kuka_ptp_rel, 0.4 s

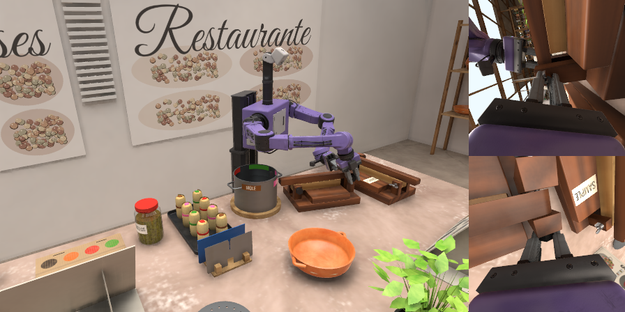R joints 95 58 88 78 75 86 -138, 632 -337 113, 29 24 -93, 69 62 38, 27. L joints 80 1 74 83 -42 45 -5, 551 -246 112, 66 -75 0, 27 23 -93, 17. Torso joints 635. Base. Camera 813 -1721 752, -47 80 -37, 87 49 -3

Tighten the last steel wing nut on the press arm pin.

R: GRIP(0.0)
L: PTP_REL {A1 3.73, A2 -1.31, A3 -3.65, A4 0.21, A5 1.00, A6 1.67, A7 -7.63}
L: GRIP(51.8)
